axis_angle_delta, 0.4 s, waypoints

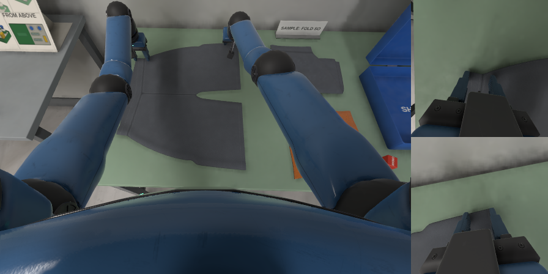R 862 -123 25, 60 -1 -80, -2 -100 0, 46. L 765 290 23, 21 0 -98, -1 -100 -1, 46. Base. Head 0 66. Camera 90 0 639, 41 0 -91, 0 -100 0

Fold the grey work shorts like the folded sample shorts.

right position: -0.2 0.0 -0.8; rotation: -0.61 -0.58 0.53 0.1
left position: 0.0 0.0 -0.7; rotation: 0.21 -0.97 0.12 0.1
base: 0.0 0.0 0.0
head: 0.1 -0.1
